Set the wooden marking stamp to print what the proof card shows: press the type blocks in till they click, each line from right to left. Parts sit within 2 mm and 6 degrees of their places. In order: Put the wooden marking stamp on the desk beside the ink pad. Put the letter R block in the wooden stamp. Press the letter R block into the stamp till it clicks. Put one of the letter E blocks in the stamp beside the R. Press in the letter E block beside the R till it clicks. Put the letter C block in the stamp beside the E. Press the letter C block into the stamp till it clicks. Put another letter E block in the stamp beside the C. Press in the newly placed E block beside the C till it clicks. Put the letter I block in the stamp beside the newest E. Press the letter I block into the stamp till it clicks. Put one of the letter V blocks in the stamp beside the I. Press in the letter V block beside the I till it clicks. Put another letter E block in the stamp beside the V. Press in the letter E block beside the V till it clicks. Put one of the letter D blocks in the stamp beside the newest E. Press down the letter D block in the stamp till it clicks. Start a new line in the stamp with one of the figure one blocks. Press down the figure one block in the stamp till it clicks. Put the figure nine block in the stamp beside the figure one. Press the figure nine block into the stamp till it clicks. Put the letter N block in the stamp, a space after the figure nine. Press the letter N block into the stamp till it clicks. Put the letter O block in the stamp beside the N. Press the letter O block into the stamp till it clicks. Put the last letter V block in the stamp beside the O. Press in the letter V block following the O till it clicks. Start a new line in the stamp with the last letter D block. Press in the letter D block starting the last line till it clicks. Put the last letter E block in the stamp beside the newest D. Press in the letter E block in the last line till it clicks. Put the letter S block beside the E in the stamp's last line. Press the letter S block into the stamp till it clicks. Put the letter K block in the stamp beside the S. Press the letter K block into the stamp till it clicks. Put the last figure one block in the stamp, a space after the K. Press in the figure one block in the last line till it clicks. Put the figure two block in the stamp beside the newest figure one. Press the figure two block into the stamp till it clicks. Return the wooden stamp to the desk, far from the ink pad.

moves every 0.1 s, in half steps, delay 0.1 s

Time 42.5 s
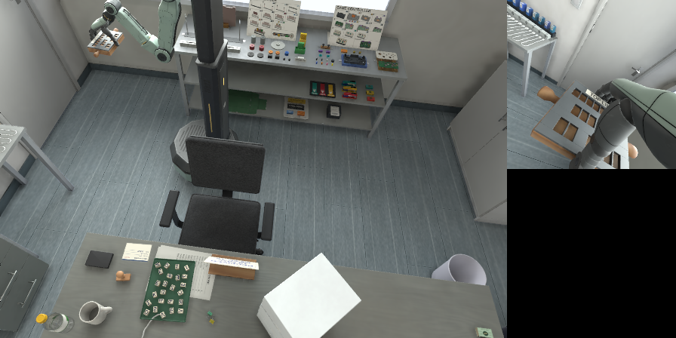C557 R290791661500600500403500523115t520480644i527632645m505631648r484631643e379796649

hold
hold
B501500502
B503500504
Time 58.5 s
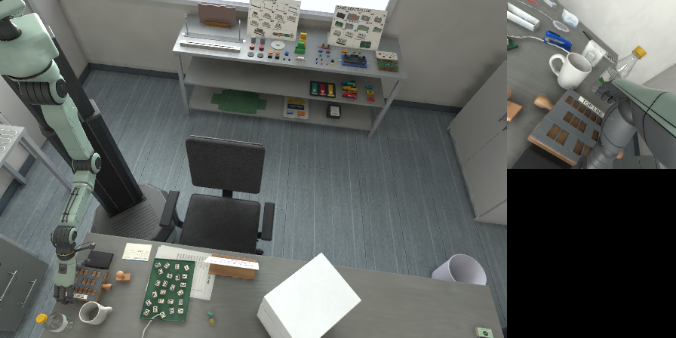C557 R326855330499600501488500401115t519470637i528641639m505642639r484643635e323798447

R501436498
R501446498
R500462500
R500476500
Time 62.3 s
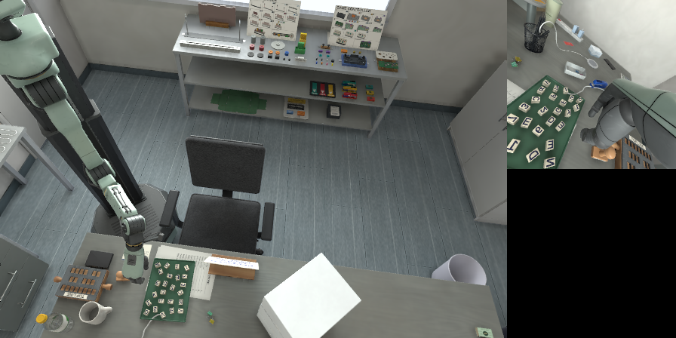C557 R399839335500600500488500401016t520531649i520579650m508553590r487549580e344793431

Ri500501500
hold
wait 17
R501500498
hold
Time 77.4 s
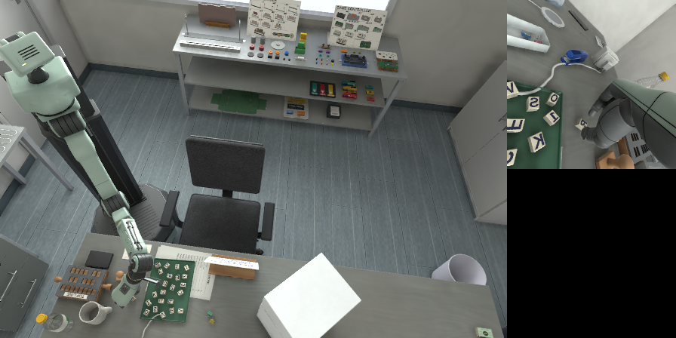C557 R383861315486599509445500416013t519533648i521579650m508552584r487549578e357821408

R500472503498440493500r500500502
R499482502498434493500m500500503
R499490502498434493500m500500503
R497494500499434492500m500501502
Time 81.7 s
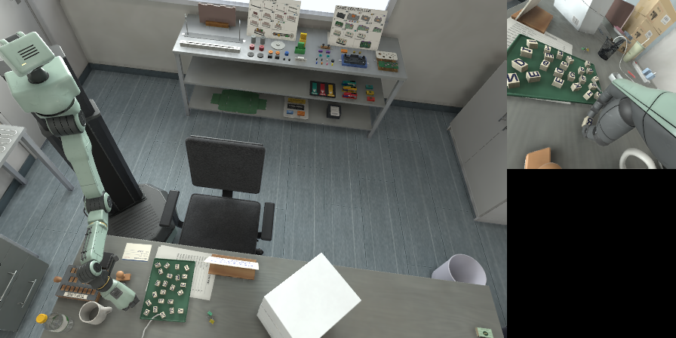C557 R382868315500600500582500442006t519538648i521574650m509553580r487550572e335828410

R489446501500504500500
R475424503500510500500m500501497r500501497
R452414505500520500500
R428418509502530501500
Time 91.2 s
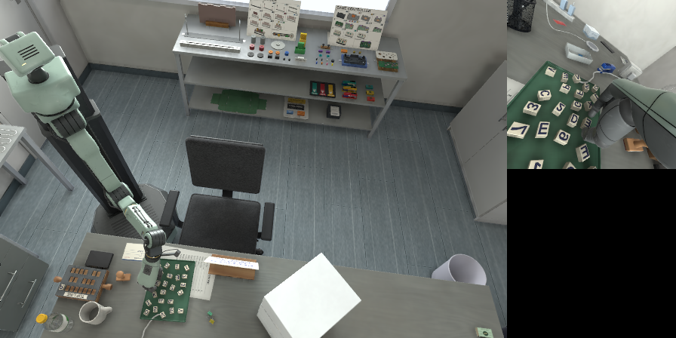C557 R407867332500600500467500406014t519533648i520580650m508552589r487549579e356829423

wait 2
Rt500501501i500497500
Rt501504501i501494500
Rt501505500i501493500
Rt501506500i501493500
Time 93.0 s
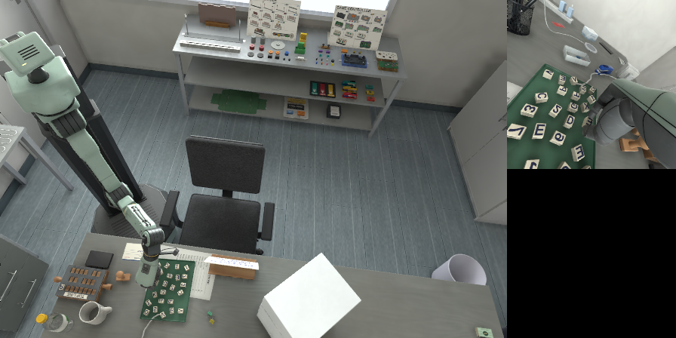C557 R405858332501600499467500405006t519538649i521574651m508553579r487550570e355829422

R418416493502496501500
R399430491500496500500
R389446491502494501500
R381460492502494501500
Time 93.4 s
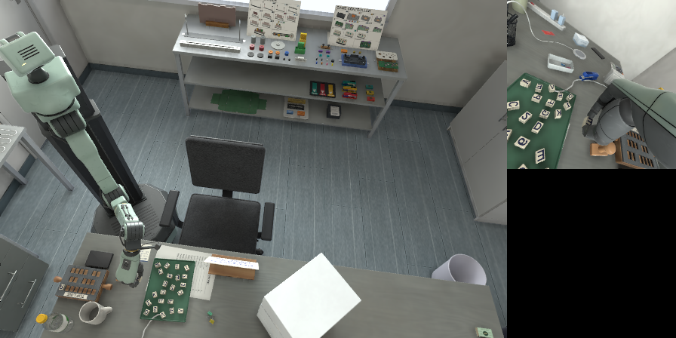C557 R387841330501600499471500404007t519538649i521574651m508554577r487551568e348830420

R378470492502494501500
R377482491500494503500
R377492491499494502500
R377502491500494500500
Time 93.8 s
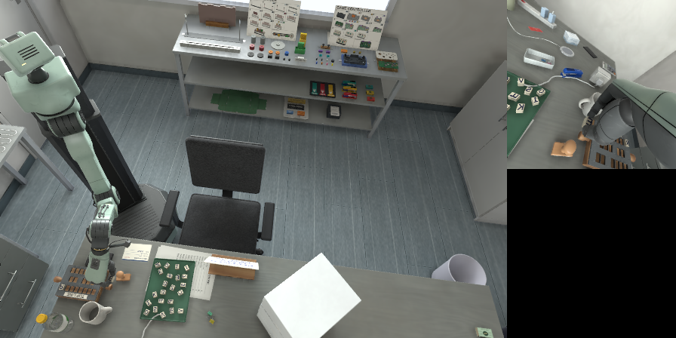C557 R360835328501600500476500403007t519538649i521574651m508554577r487551568e336833421

R377510491502494501500
R378520489500494503500
R382532490499496502500
R389544491499496502500
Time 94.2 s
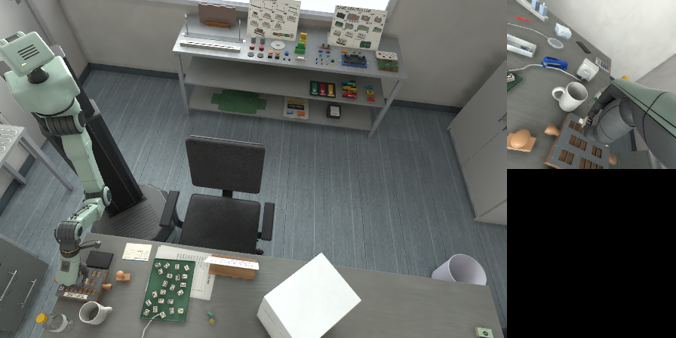C557 R333838326500600500481500402007t519538649i521574651m508554577r487551568e325835424

R398554493499496502500
R421560493500496500500
R447562496
R473548499
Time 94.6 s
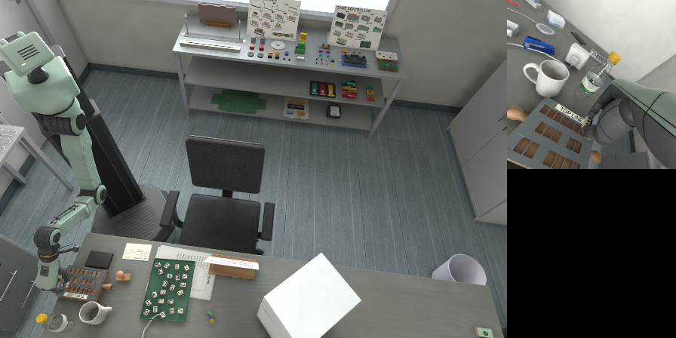C557 R313850324501600501484501401007t519538649i521574651m508554577r487551568e320837429

R490530500499500502500
R500514500
R500504500499500502500
hold
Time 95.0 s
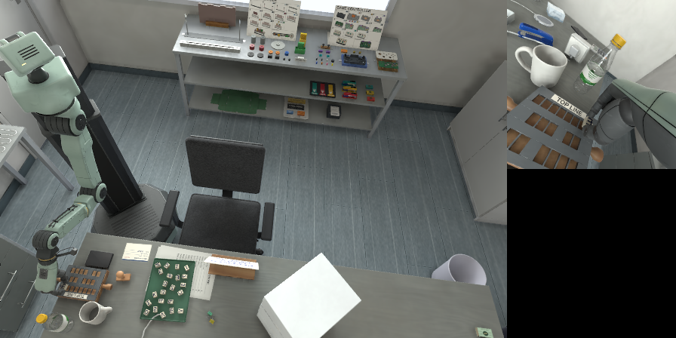C557 R310856324501600500484500401007t519538649i521574651m508554577r487551568e320837431

hold
hold
R503506500
R503514497500502500500
R503518497t503513497m500500499r500501499
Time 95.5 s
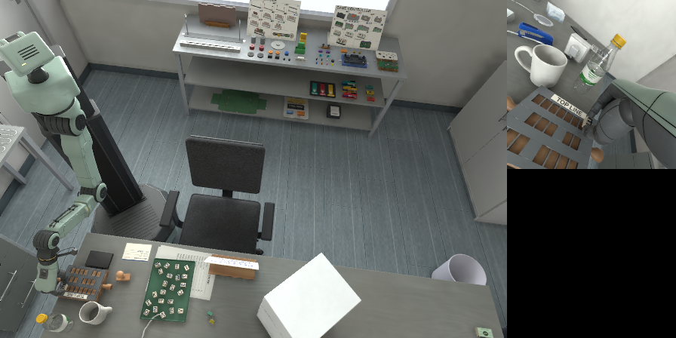C557 R311857324500600500484500401007t519538649i521574651m508554577r487551568e320838432

R501516498
R502512501
R500510503
hold
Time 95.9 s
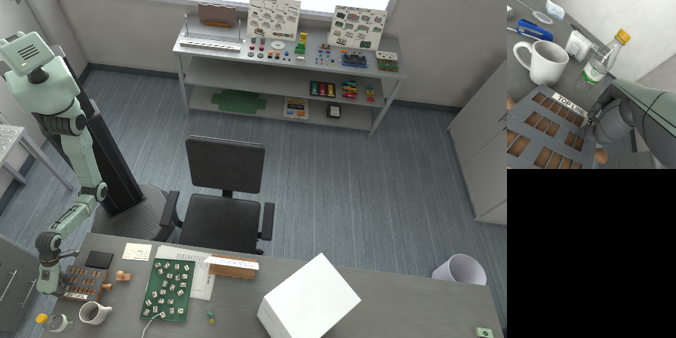C557 R311860324500600500483500401007t520537649i521573650m508554576r487552567e320838433

hold
R500508500
hold
hold
R502502501
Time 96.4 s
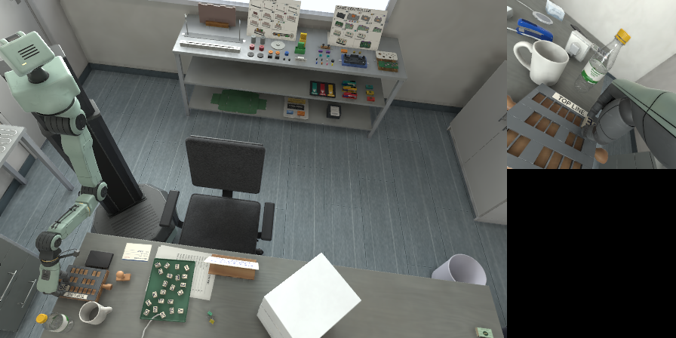C557 R311860324500600499483499401007t520536649i521572650m508554576r487552567e320838433

R502496501
R502496501
hold
R500502503
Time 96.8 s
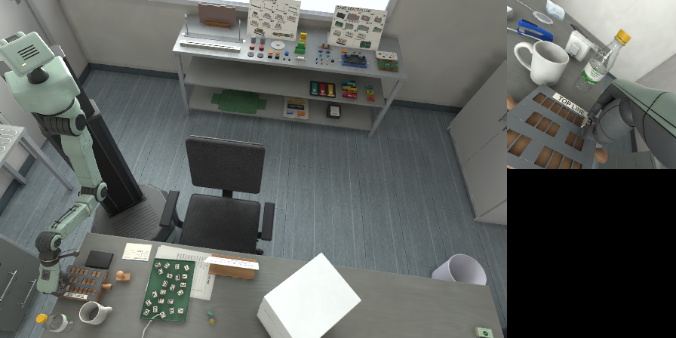C557 R311859324500600500483500401007t520537649i521573650m508554576r487552567e320838432

R499506502
R500508500
R500508500
hold
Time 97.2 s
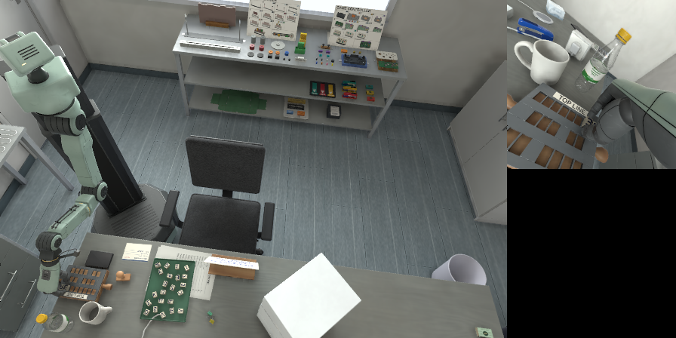C557 R311860324500600500483500401007t520537649i521573650m508554576r487552567e320838433

hold
hold
R500502500t501507498i501493498
Rt500501500i500500501
Rt500499500i500501500
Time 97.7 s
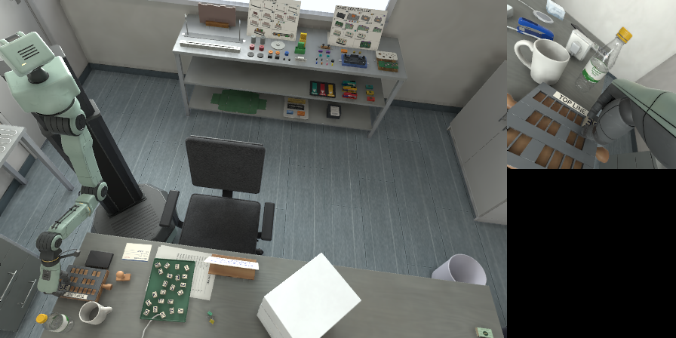C557 R311860324500600500483500401008t520536649i521573651m508554576r487552567e320838433

hold
R500500500t500499499i500501499
R500498500t500499500
R500490500t500495500i499505500m500500501r500500501
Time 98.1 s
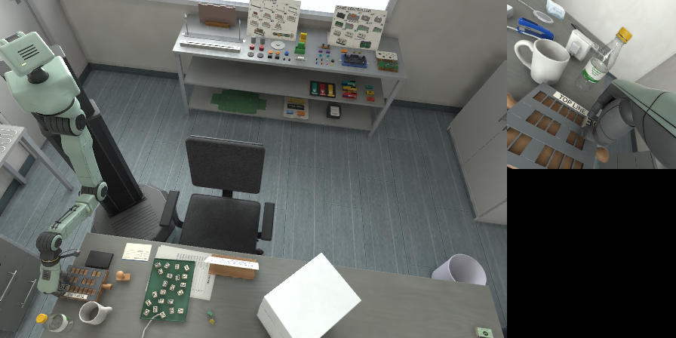C557 R311860324500600500483500401011t520534649i521575650m508554576r487552567e320838433

R500482500t500497500i499506500m500500502r500498506
R500478503503500500500t500499500i499504500m500499509r500496508
R502482507508500499500m500499506r500497508
R502490517512500497500m500497506r500499506
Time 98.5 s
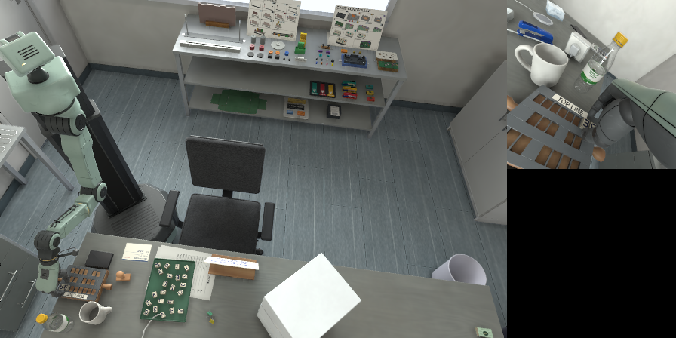C557 R311857325500600503483503401015t520532649i520580650m508552582r487548575e320837430

R502496522514500498500t500501500i500499500m500498505r500500504
R502502522r500500503
R502508517504500498500
R500514510504500498500m500501502
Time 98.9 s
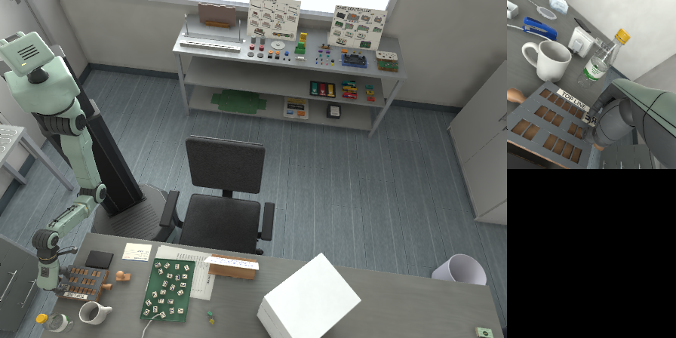C557 R311857330502600509483509402013t520533649i520580650m508550587r487548579e320837430

R500516503504500501500
R500520503504500501500m500501501
R501522506506500499500m499501501
R501522506
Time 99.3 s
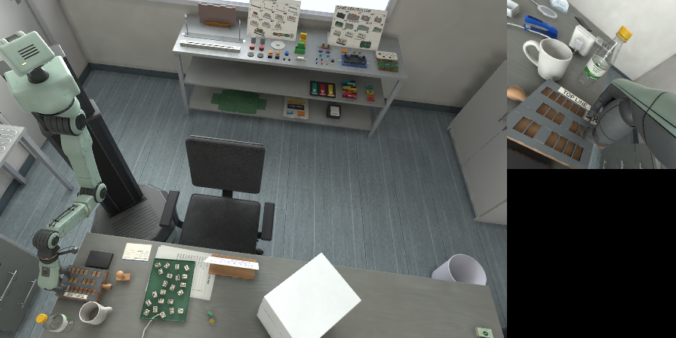C557 R311857330502600509483509402013t520533649i520579650m508551588r487548579e320837430

Rm500501501
Rm500501501
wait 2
R501512506504500501500i500501500
R500502503503500500500
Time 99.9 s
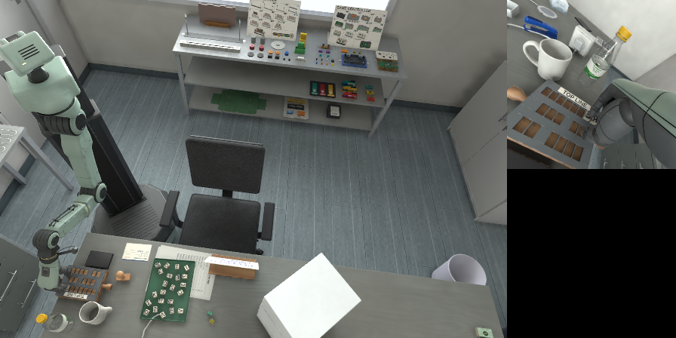C557 R311857330502600509483509402014t520533649i520580650m508552590r487548579e320837431

R500500503
R500500500
hold
hold
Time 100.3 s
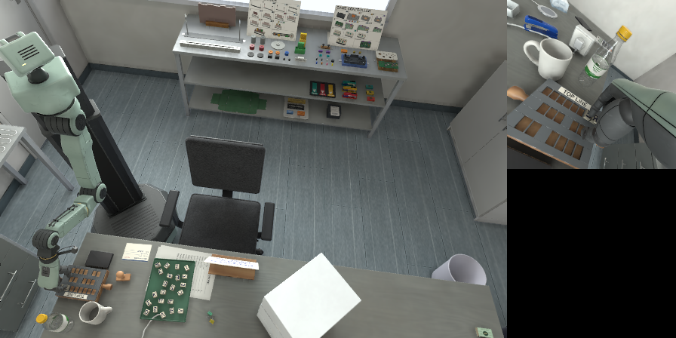C557 R311857330502599510483510402014t520533649i520580650m508553590r487548579e320837430

R503486500500498500500
R508472499499496502500i500499500
R534456499499482502500
R565450499500466503500
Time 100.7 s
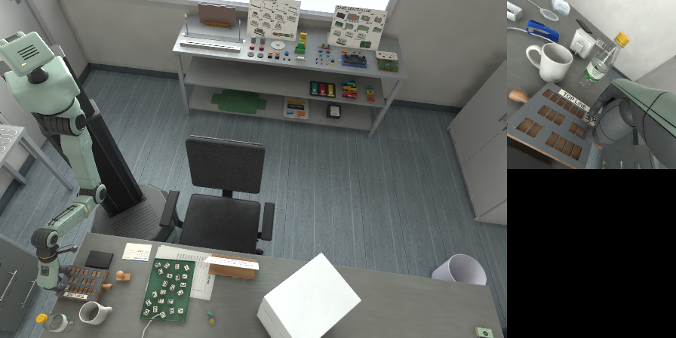C557 R315852330501600509489509401014t520533649i521579650m508552590r487548579e320837428

R593456495499450504500
R613468493496440505500
R623478494495436503500
R625486495496434502500
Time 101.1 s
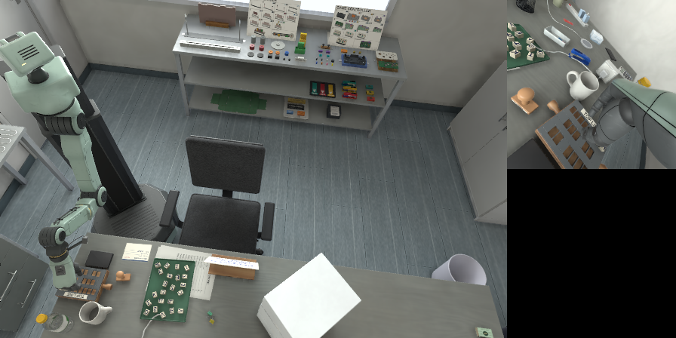C557 R338844329493600506530507405014t520533649i521579650m508552590r487548579e325835422

R623492496496434502500
R625496495496434502500
R625500495496434499500
R623502494496434499500
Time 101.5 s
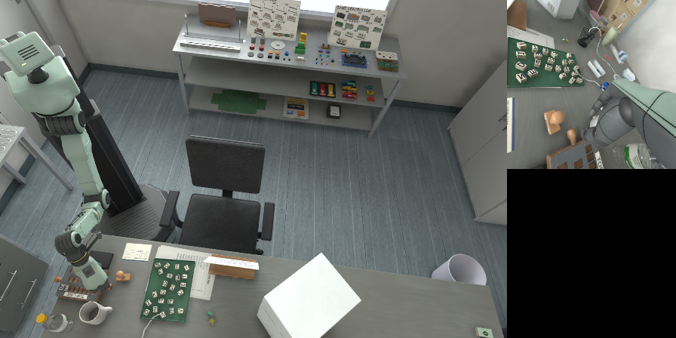C557 R365843327489599498572506431014t520533649i521579650m508552590r487548579e331831415

R622504495494434498500
R622506495494434498500
R622510495495434496500
R622512495494434495500
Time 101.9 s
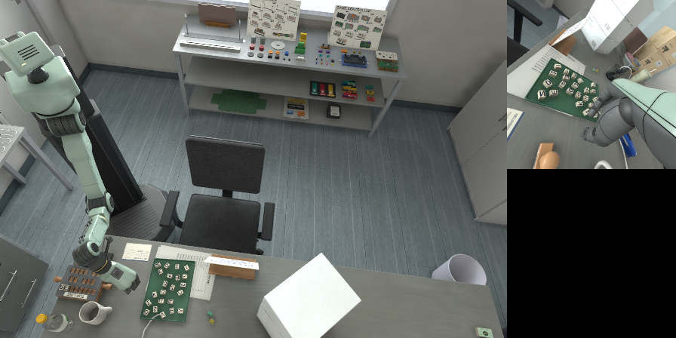C557 R391844326492599490597505474014t520533649i521579650m508552590r487548579e340825406

R617516494494436495500
R613520493497438495500
R600522493497444495500
R588522496497452495500
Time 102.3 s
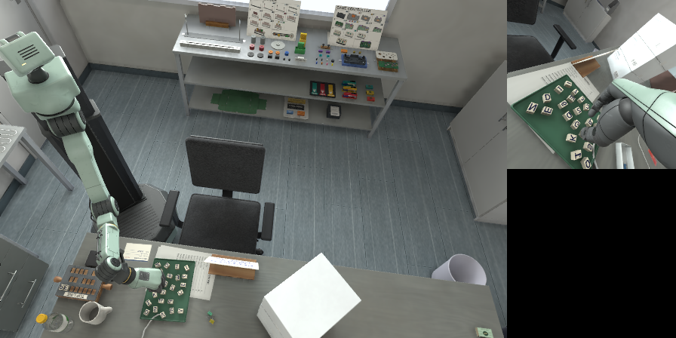C557 R416848325500599485598503520014t520533649i521579650m508552590r487548579e352815396

R578524496497458495500
R567526497497464495500
R555528495498470496500
R538528497498480496500
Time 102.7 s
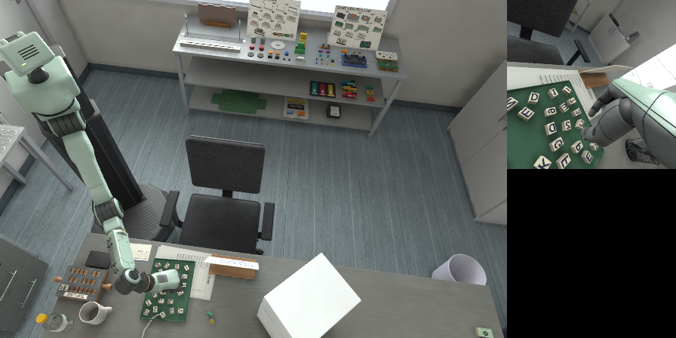C557 R431854324507599485588501547014t520533649i521579650m508552590r487548579e361804389

R520522498500488497500
R507514498
hold
R500502500498500499500
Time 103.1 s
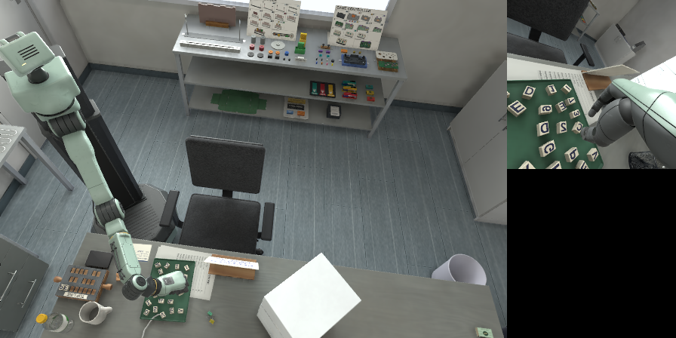C557 R434857324509598485586500552014t520533649i521579650m508552590r487548579e363800387

hold
hold
hold
R501510498
R502522494
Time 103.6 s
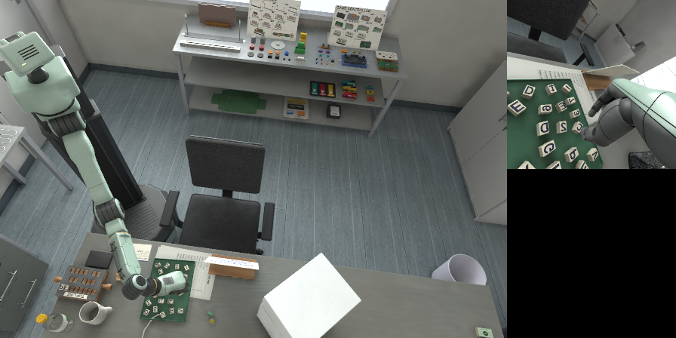C557 R434857324510598484586500552014t520533649i521579650m508552590r487548579e363801387

R502536494
R502544494
R501540498
R500524500
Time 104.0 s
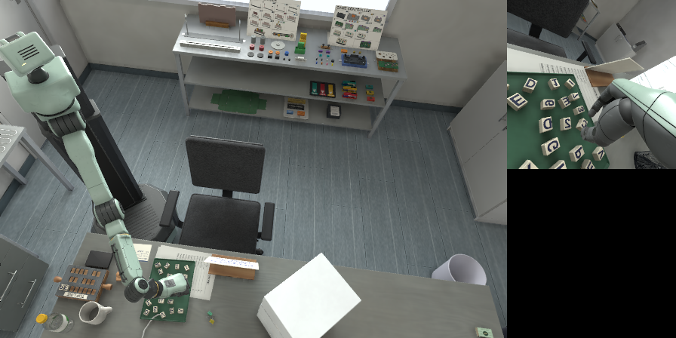C557 R435865323509598485586500552014t520533649i521579650m508552590r487548579e364798385

R500510500
hold
hold
Rt500503499i500499500
Rt500507499i500496500
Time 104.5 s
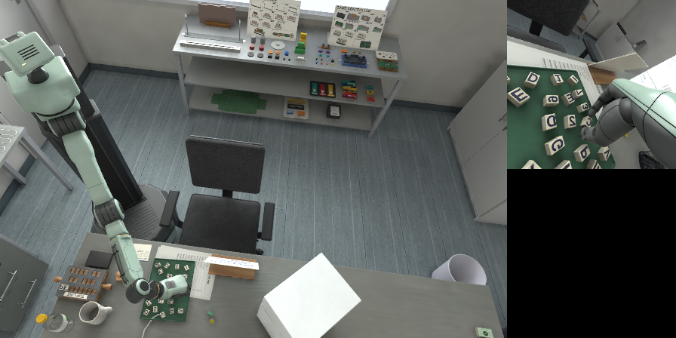C557 R435868322509598485586500552013t520533649i521579650m508552590r487548579e364798385

Rt500506500
R500500500502500501500i500496500
Rt500500499i500498500
Rt500505498i501494498m500500498r500501499
